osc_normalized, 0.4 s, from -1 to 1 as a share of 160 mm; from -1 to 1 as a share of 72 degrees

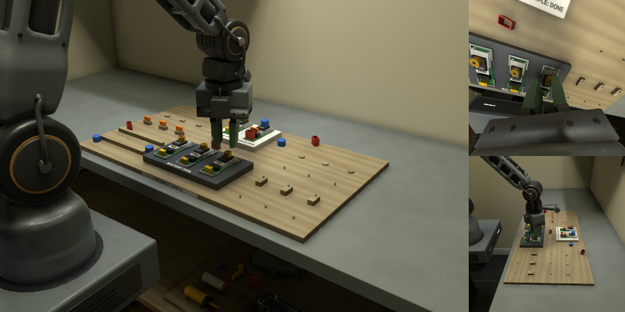R 422 -55 80, 1 0 -100, 43 -90 0, 19. Base. Camera -215 -549 426, 72 54 -43, 59 -81 -2

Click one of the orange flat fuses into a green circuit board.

[0.180, 0.471, 0.004, -0.002, -0.002, -0.134, 0.42, 0.000, 0.000, 0.000]
